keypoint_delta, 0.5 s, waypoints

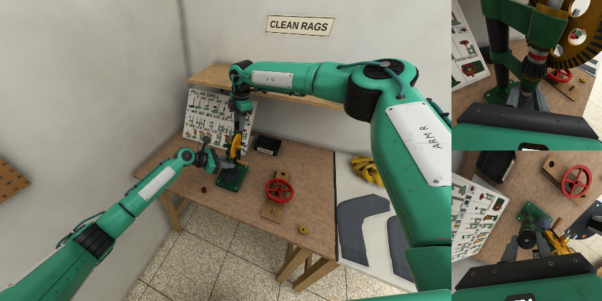R 56 411 613, 0 100 0, 38 0 -93, 37. L 20 558 532, 87 41 26, 28 0 -96, 27. Head -5 42. Camera 692, 0 67 74, 100 0 0

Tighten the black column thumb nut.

R498501499536501516464500481 L500501500493500526508500474
